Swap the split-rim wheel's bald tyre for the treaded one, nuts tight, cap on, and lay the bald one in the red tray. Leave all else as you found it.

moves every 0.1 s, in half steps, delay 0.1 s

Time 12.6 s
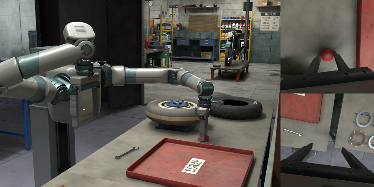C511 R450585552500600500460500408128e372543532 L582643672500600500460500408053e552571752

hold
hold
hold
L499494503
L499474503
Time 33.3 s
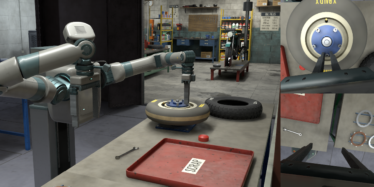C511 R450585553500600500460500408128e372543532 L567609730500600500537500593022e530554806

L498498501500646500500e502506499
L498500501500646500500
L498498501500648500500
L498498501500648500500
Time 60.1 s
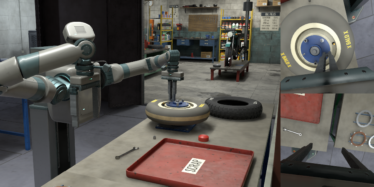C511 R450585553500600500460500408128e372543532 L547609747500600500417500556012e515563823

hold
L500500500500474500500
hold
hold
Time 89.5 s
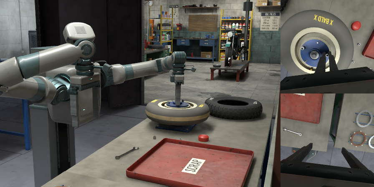C511 R450585553500600500460500408128e372543532 L553609722500600500502500400012e534562802

L498498501500352500500
L498498501500352500500
L498498501500352500500
L498498501500352500500e499488498
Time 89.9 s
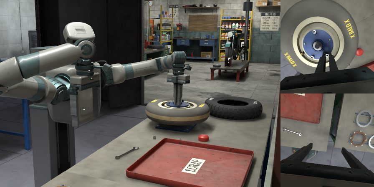C511 R450585553500600500460500408128e372543532 L553609722500600500580500440012e533560803

L498498501500352500500
L498498501500352500500
L498498501500352500500
L498498501500352500500e499488498
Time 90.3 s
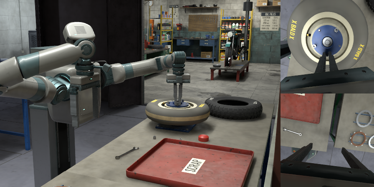C511 R450585553500600500460500408128e372543532 L553609722500600500599500516012e533559803

L498498501500352500500
L498498501500352500500
L498498501500352500500
L498498501500352500500e500488496
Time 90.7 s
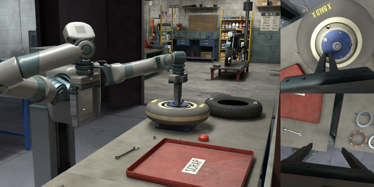C511 R450585553500600500460500408128e372543532 L553609722500600500556500583012e532557803

L498498501501352502500
L498498501501352502500
L498498501501352502500
L498498501500354500500e499488498
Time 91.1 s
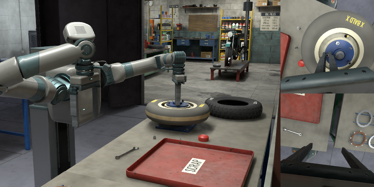C511 R450585553500600500460500408128e372543532 L553609722500600499489501599012e532556803

L498498501500352500500
L498498501500360500500
L498498501501396502500
hold
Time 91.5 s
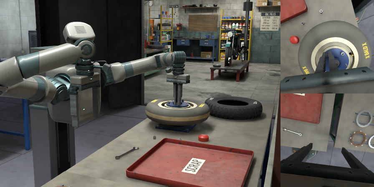C511 R450585553500600500460500408128e372543532 L553609722500600499416500554012e532554804

hold
L498498501500492500500
hold
hold
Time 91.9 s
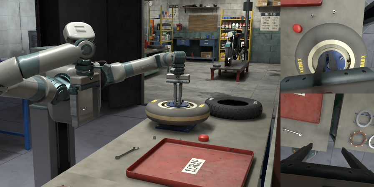C511 R450585553500600500460500408128e372543532 L553609722500600500405500531012e532554803

hold
L498498501500500500510
L498498501500510500500
L498498501500546500500e501498497
L499500503500588500500
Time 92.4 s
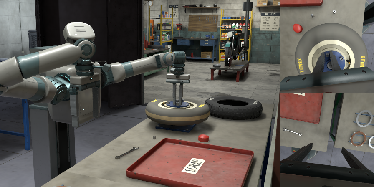C511 R450585553500600500460500408128e372543532 L553609722500600500405500530022e532554803

L499500503500622500500
L499500503500638500500
L498498501500644500500e504508498
L498498501500646500500
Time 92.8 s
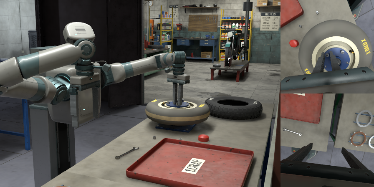C511 R450585553500600500460500408128e372543532 L553609722500600500435500576022e532555803

L498498501499648498500
L498498501499648498500
L498500501500648500500e504508498
L498498501500646500500
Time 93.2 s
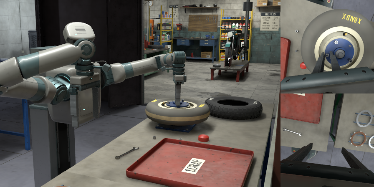C511 R450585553500600500460500408128e372543532 L553609722500600500509500600022e532557803

L498500501500646500500
L498498501500646500500
L499498503500648500500e502506499
L499498503500648500500
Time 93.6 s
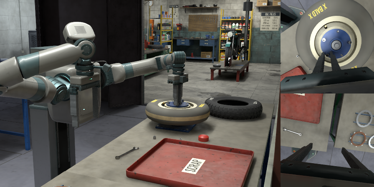C511 R450585553500600500460500408128e372543532 L553609722500600500578500563022e533558803

L499498503500648500500
L498498501498646501500
L498498501498646501500
L498500501500646500500e503506496
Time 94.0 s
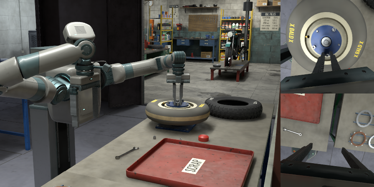C511 R450585553500600500460500408128e372543532 L553608722500600500599500487022e533559803

L498500501500648500500
L498498501500648500500
L498498501500648500500
L499498503500648500500e504510495
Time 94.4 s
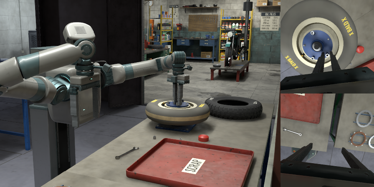C511 R450585553500600500460500408128e372543532 L553609722500600500560500420022e533561802

L501498502500648500500
L498500501500646500500
L498500501500646500500e503504496
L498500501500640500500
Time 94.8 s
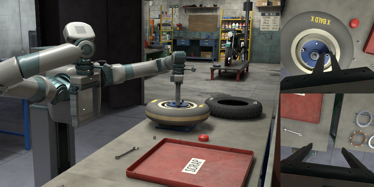C511 R450585553500600500460500408128e372543532 L553608722500600500484500401022e534562802

L498498501500604500500
L498498501500562500478
hold
L498498501500504500500
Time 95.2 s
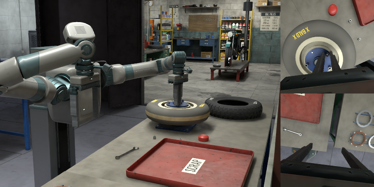C511 R450585553500600500460500408128e372543532 L553609722500600500432500427022e534563802

L498498501500460500500
L498498501500412500500
L498498501500376500500
L498496501500358500500e498488501
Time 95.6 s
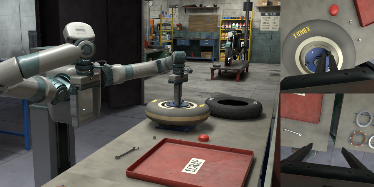C511 R450585553500600500460500408128e372543532 L553609722500600500434500425012e534563802

L498496501500354500500
L498496501500350500500
L498496501500350500500
L498496501500350500500
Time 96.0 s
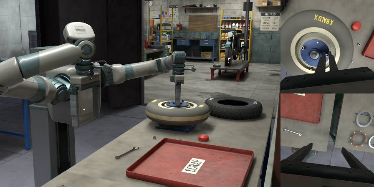C511 R450585553500600500460500408128e372543532 L553609722500600500513500401012e533562802

L498496501500350500500e499486498
L498496501500350500500
L498496501500350500500
L498496501500350500500
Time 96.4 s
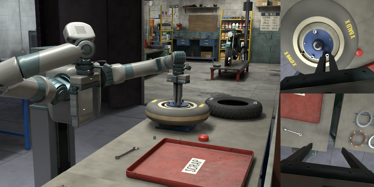C511 R450585553500600500460500408128e372543532 L553608722500600500582500442012e533560803

L498494501500350500500e499486498
L498494501500350500500
L498494501500350500500
L498494501500350500500
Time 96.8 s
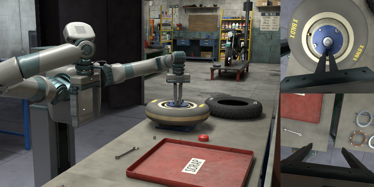C511 R450585553500600500460500408128e372543532 L553608722500600500598500520012e533558803

L498494501500350500500e499486498
L498494501500350500500
L498494501500350500500
L498494501500358500500
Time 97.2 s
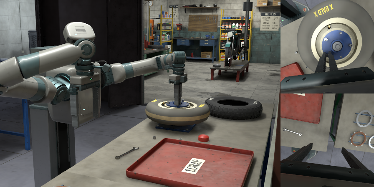C511 R450585553500600500460500408128e372543532 L553608722500600500561500579012e533557803

L498494501500396500500
L498498501500440500500
L498500501500474500500
hold
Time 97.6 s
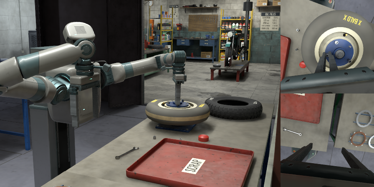C511 R450585553500600500460500408128e372543532 L553608722500600500496500600012e532556803

hold
hold
L499482503500508500500
L496466497500516500500
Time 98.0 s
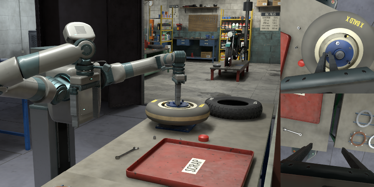C511 R450585553500600500460500408128e372543532 L553608722500600500489500599012e532556803

L487450480500528500500e510472479
L470448455500536500500
L452460423500544500500
L439476401500546500500
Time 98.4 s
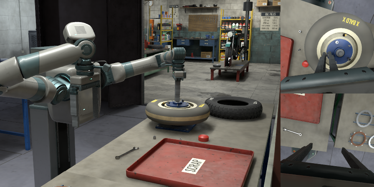C511 R450585553500600500460500408128e372543532 L551602719500600500501500600012e533553800

L429490386500548500500
L424496382498548501500
L423498380498548501500e545476381
L423500380498548501500e540476376
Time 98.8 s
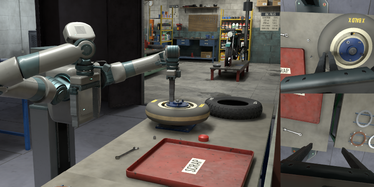C511 R450585552500600500460500408128e372543532 L542599703500600501526499597012e541548786

L422500378498548501500e536476367
L423504380498548501500
L424518382498548501500
L430536388498546501500
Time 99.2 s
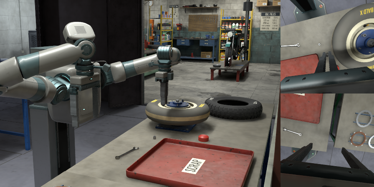C511 R450585552500600500460500408128e372543532 L530599683500600500550500586012e547544765

L439566403498546501500
L450592424498546501500
L467616452498548501500
L480630474497548499500e513584464
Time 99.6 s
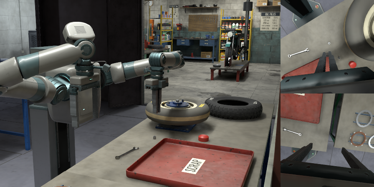C511 R450585552500600500460500408128e372543532 L520608667500600501571500571012e550548745

L490636489497548499500
L494632496497546499500
L496612500498540501500
L498590501500532500500
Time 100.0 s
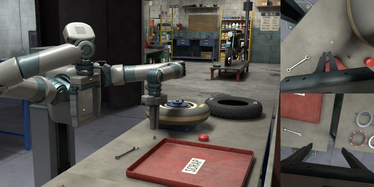C511 R450585552500600500460500408128e372543532 L517629663500600500587500550012e552562740

L499566503500520500500
L499548503
L499528503
L499514503
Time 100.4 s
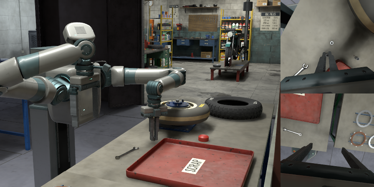C511 R450585552500600500460500408128e372543532 L517642663500600500593500537012e552571740

hold
hold
hold
L499498503500500500510
hold
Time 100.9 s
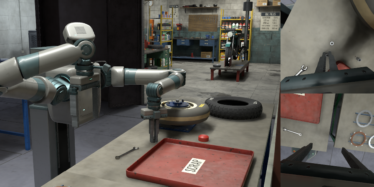C511 R450585552500600500460500408128e372543532 L517644663500600500593500537012e552572740

hold
hold
L499486503500504500500
L499464503500510500500
L499430503499518498500
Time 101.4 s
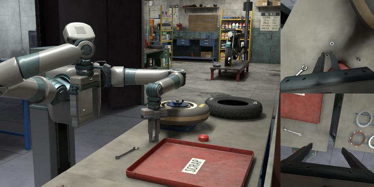C511 R450585552500600500460500408128e372543532 L517643663500600500593500537022e552572740

L499396503499528498500e497430499
L499372503500534500500e496414505
L499356503500538500500
L505354513501538502500
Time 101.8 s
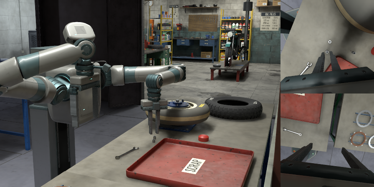C511 R450585552500600500460500408128e372543532 L517630663500600500597500525022e552562740

L515358530500540500500
L529376557500540500500
L544404587500540500500
L558434610501540502500
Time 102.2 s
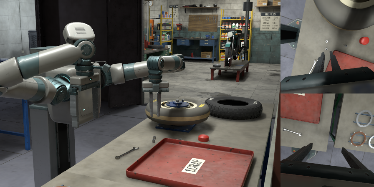C511 R450585552500600500460500408128e372543532 L519608666500600500600500503022e550550745

L566462626501540502500
L569482631500540500500e476522638
L571494635500540500500e467524642
L571498635502538499500e456508643
